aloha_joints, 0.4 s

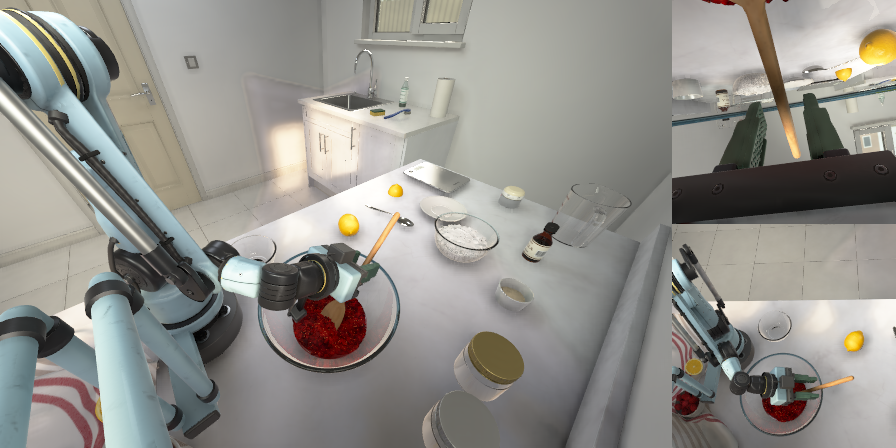R joints 57 6 160 57 68 -76, 300 -153 117, 86 11 -50, -13 99 0, 38. Camera 54 -373 478, 49 61 -62, 78 -63 0
[0.988, 0.100, 2.785, 1.000, 1.182, -1.334, 0.41]

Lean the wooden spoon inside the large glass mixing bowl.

[0.987, -0.113, 2.539, 0.999, 1.181, -1.333, 0.41]
